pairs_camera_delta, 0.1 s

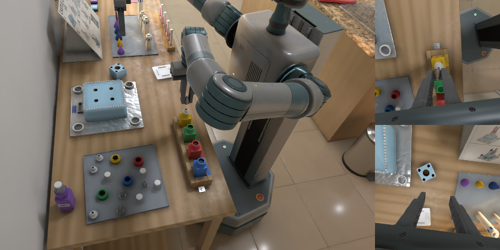R -292 -429 1262, -9 65 75, -20 -75 63, 56. L -4 -97 1065, -9 65 75, 96 -15 24, 19. Base. Camera 1767, 9 -65 -75

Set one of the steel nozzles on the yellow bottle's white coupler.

R: position x=+0 y=+0 z=+0 | L: position x=+2 y=-1 z=+2 rotation rx=+0.4 ry=-0.2 rz=-0.8 grip=-18
